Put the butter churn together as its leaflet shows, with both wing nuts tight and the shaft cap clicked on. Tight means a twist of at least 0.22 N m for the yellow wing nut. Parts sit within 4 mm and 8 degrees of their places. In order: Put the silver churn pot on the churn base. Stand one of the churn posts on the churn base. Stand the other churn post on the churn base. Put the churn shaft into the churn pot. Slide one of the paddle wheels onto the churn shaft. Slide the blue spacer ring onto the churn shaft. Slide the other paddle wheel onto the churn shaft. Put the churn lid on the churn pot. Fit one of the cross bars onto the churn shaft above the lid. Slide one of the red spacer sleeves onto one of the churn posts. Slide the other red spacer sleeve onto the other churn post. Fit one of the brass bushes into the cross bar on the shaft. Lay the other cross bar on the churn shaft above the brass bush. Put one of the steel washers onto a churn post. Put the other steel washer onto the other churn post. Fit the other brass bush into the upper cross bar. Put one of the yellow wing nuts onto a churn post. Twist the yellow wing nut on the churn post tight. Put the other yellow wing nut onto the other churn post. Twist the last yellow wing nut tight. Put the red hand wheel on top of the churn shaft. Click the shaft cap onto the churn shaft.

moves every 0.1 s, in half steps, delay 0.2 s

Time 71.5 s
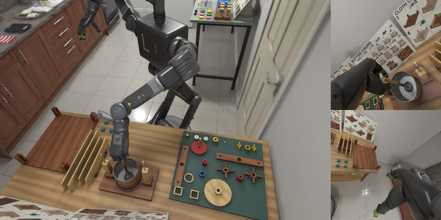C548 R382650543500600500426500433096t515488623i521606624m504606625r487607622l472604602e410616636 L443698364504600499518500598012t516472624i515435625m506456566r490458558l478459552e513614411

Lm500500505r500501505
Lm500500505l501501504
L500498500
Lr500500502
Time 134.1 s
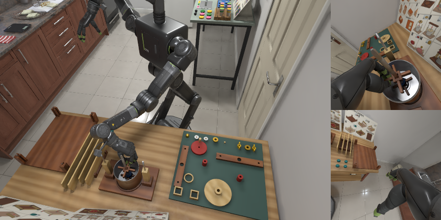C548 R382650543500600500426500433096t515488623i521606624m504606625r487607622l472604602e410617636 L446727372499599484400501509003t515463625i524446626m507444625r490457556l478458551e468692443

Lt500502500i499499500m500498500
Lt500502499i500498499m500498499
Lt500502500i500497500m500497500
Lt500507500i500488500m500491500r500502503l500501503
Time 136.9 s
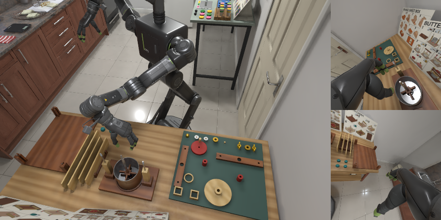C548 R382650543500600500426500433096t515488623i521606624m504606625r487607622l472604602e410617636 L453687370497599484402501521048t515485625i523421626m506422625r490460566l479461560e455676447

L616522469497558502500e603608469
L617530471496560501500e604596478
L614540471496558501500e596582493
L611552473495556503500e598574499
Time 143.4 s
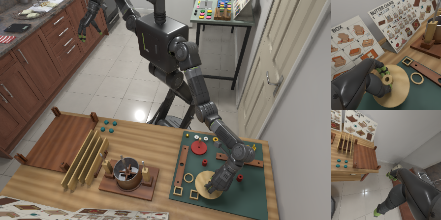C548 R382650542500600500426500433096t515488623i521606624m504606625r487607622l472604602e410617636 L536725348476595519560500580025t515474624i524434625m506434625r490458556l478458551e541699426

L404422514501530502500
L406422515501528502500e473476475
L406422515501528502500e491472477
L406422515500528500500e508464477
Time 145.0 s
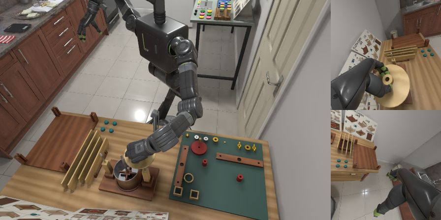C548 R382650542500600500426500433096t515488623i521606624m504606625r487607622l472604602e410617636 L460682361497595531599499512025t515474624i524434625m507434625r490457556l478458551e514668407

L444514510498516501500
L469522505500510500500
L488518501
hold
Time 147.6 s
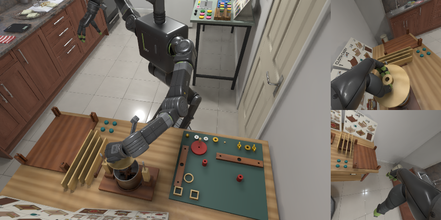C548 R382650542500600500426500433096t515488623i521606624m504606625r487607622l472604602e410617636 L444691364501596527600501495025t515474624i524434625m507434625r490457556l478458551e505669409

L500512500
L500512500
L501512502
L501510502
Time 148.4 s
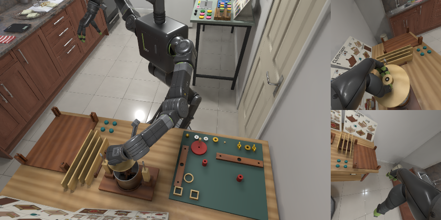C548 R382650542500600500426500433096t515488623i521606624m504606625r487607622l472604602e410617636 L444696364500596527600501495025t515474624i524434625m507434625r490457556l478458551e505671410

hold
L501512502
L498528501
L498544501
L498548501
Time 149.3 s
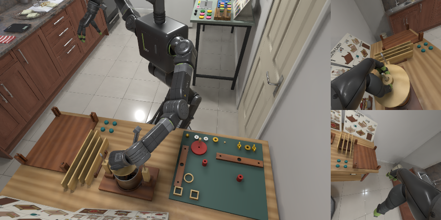C548 R382650542500600500426500433096t515488623i521606624m504606625r487607622l472604602e410617636 L444710364500596527600501495025t515474624i524434625m507434625r490457556l478458551e506676411

L500544500
L500536500
L500522500
hold
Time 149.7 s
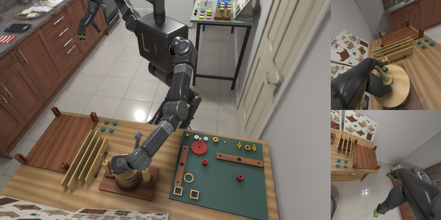C548 R382650542500600500426500433096t515488623i521606624m504606625r487607622l472604602e410617636 L444719364500596527600501495025t515474624i524434625m507434625r490457556l478458551e505679412

hold
hold
L501498502
L500502500
L500506500
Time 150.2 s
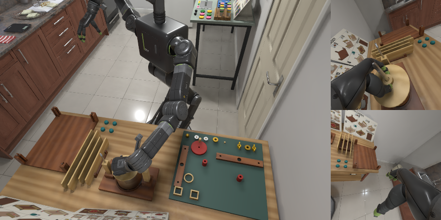C548 R382650542500600500426500433096t515488623i521606624m504606625r487607622l472604602e410617636 L444719364500596527600501495025t515474624i524434625m507434625r490457556l478458551e505679413

L500508500
L501510502
L500508500
L500506500
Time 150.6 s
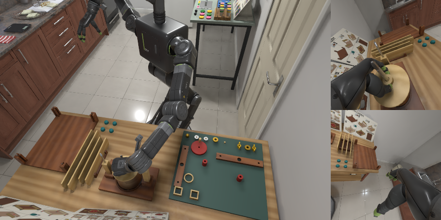C548 R382650542500600500426500433096t515488623i521606624m504606625r487607622l472604602e410617636 L444721364500596527600501495025t515474624i524434625m507434625r490457556l478458551e505679413

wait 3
Lt501491498i499505499m500504499
Lt500501500i500501500m500501500
Li500499500m500499500
Lt500501500i500498500m500498500
Lt500501500i500498500m500497500
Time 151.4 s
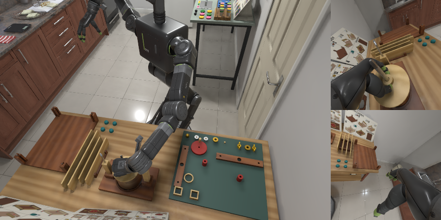C548 R382650542500600500426500433096t515488623i521606624m504606625r487607622l472604602e410617636 L444722364500596527600501495029t515476624i524433626m507433625r490457556l478458551e504679413

Lt500502500i500497500m500497500
Lt500509500i500491500m500492500r500501502l500501503
Lt500507500m500492500r500502506
Lr500501505l501502506
Lt500501500r500501503l500501503
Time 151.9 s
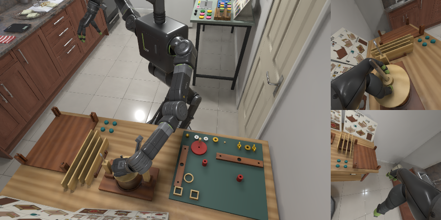C548 R382650542500600500426500433096t515488623i521606624m504606625r487607622l472604602e410617636 L444722364500596527600501495043t515483624i524425626m507425625r490458558l478459553e504679413

Lr500500502l500500503
Lr500500502l500500502
Lr500500502
Lr500500502
Lr500500502l501500501
L500496500
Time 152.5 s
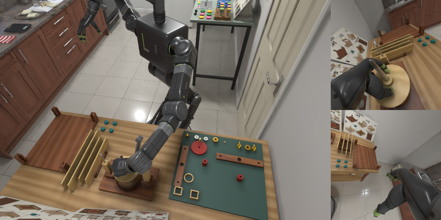C548 R382650542500600500426500433096t515488623i521606624m504606625r487607622l472604602e410617636 L444722364500596527600501495046t515484624i524423626m507423625r490459564l478460558e504679413

L500486500
L500468500r500501501l500501501
L501440502
L501410502
L501390502
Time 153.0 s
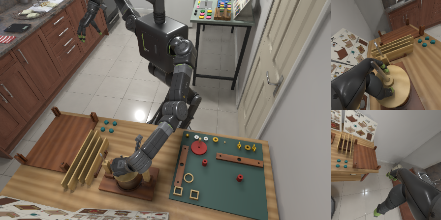C548 R382650542500600500426500433096t515488623i521606624m504606625r487607622l472604602e410617636 L444716364500596527600501495046t515484624i524423626m507423625r490460566l479461559e505678412

L502380499
L503388500
L508404501502498499500
L526432506500494500500
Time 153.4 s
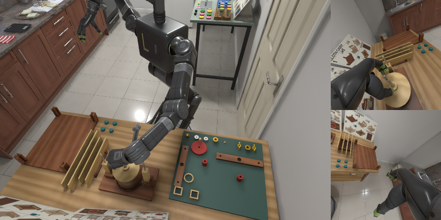C548 R382650542500600500426500433096t515488623i521606624m504606625r487607622l472604602e410617636 L444695364500596526600501495046t515484624i524423626m507423625r490460566l478461559e505671409

L552460507500486500500
L580486509500480500500
L605500514500474500500e619550509
L618512517497470500500e645544517
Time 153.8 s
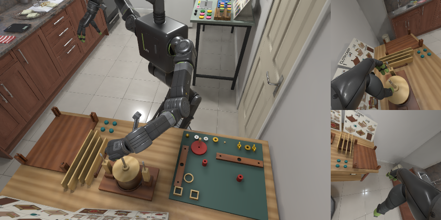C548 R382650542500600500426500433096t515488623i521606624m504606625r487607622l472604602e410617636 L450686365499597526600501501046t515484624i524423626m507423625r490460566l478461559e513673409

L622518519497468500500e648538530
L620526520499470498500
L614534519499472498500
L609540519499472498500
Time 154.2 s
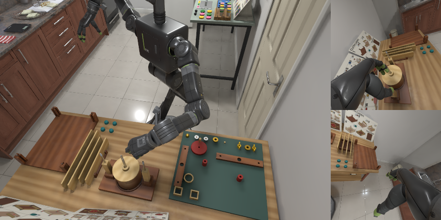C548 R382650542500600500426500433096t515488623i521606624m504606625r487607622l472604602e410617636 L473688368494597523598501521046t515484624i524423626m507423625r490460566l478461559e540681414

L610546517499470498500e592538567
L610548517499472498500e573546571
L610550517499472498500
L609550516499472496500
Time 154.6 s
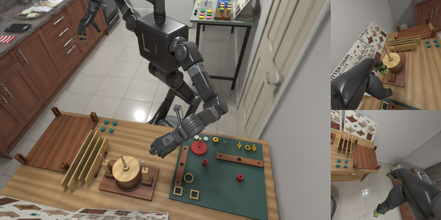C548 R382650543500600500426500433096t515488623i521606624m504606625r487607622l472604602e410617636 L494696371489597520592502540046t515484624i524423626m507423625r490460566l478461559e559689427

L609550516499470496500
L609550516499472496500
L608550517500472497500
L608550517500472497500
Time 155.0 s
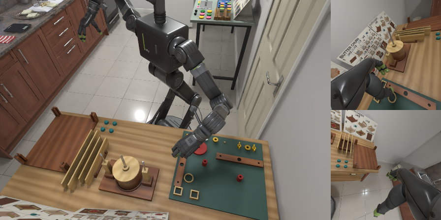C548 R382650543500600500426500433096t515488623i521606624m504606625r487607622l472604602e410617636 L516705375487598516582502558046t515484624i524423626m507423625r490460566l478461559e568698443

L609552516499472496500
L609552516499472496500
L608550517499470496500
L609550519499470496500
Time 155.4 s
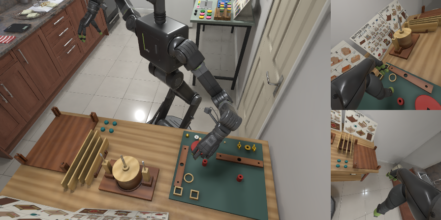C548 R382650543500600500426500433096t515488623i521606624m504606625r487607622l472604602e410617636 L538715378485598512569501572046t515484624i524423626m507423625r490460566l478461559e571704456

L608548517499472496500
L608548517500472497500
L608548517500470497500
L608548517499470496500
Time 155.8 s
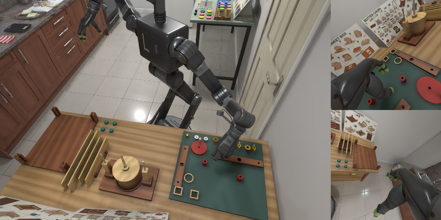C548 R382650543500600500426500433096t515488623i521606624m504606625r487607622l472604602e410617636 L560724381485598509553501585046t515484624i524423626m507423625r490460566l478461559e573706467

L609548516499472496500
L604546515499472496500
L595546513499474496500
L574542511499480496500
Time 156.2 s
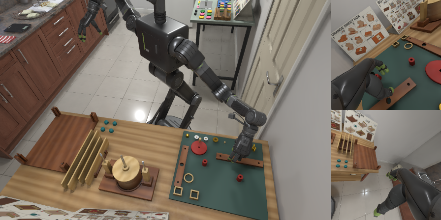C548 R382650543500600500426500433096t515488623i521606624m504606625r487607622l472604602e410617636 L582734385485599506536500593046t515484624i524423626m507423625r490460566l478461559e575707473

L547540508500488497500
L522530504499494498500
L506516501
hold
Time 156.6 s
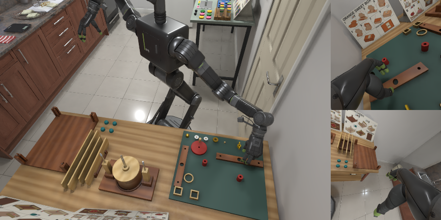C548 R382650543500600500426500433096t515488623i521606624m504606625r487607622l472604602e409617636 L595743387486599504524500597046t515484624i524423626m507423625r490460566l478461559e575707474

hold
hold
hold
hold
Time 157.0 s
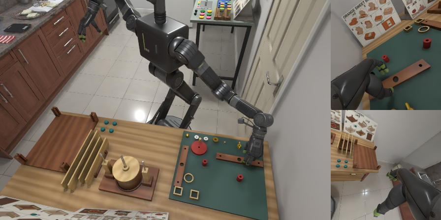C548 R382650543500600500426500433096t515488623i521606624m504606625r487607622l472604602e409617636 L595744387486599503524500597046t515484624i524423626m507423625r490460566l478461559e574707475

L496498498
hold
L496498498
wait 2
L496508498
L496520498502498499500
L497532500
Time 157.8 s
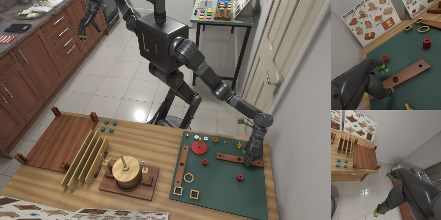C548 R382650543500600500426500433096t515488623i521606624m504606625r487607622l472604602e410617636 L595744387486599503524500597046t515484624i524423626m507423625r490460566l478461559e574707475

L497536500
L497534500
L499524498
L500512500
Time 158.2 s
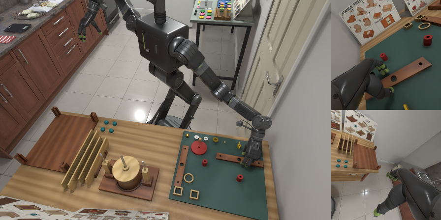C548 R382650543500600500426500433096t515488623i521606624m504606625r487607622l472604602e410617636 L595751386486599504523499597046t515484624i524423626m507423625r490460566l478461559e573709474

hold
L497500500
hold
Lm499499501
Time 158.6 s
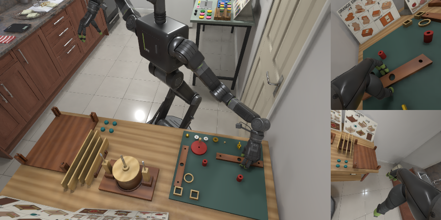C548 R382650543500600500426500433096t515488623i521606624m504606625r487607622l472604602e410617636 L595753386487599503523500597046t515484624i524423626m507423625r490460566l478461559e572709474

Lt500495500i499506500m500504501
hold
Lt500495500i500506500m500505500
Lt500496500i500505500m500506500
Lt500496500
Lt500495499i500503499m500502499
